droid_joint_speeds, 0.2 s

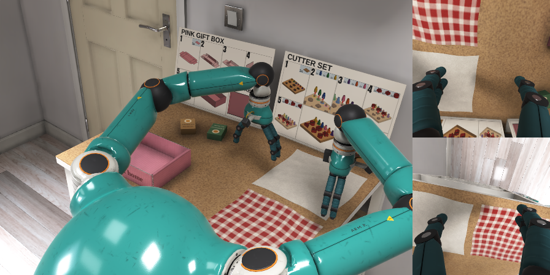R joints 119 62 -68 91 99 -99 -136, 556 -159 117, 1 1 -100, -97 -25 -1, 126, tips 0 -72 146, 12 71 147, -12 71 147. L joints 125 52 -74 73 -81 99 143, 605 132 126, -1 1 -100, -5 100 1, 124, tips 0 71 146, 12 -71 147, -12 -71 147. Torso joints 343. Base. Camera -402 -522 897, 65 55 -53, 65 -76 0

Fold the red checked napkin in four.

[-0.01, -0.02, 0.00, 0.06, -0.01, 0.02, 0.13, 0.05, 0.000, 0.019, 0.001, 0.000, -0.017, -0.003, 0.000, -0.017, -0.003, -0.02, 0.02, 0.02, 0.11, 0.00, -0.01, -0.22, 0.14, 0.000, -0.063, 0.020, 0.000, 0.047, 0.013, 0.000, 0.048, 0.017, 0.000, 0.000, 0.000, 0.00]
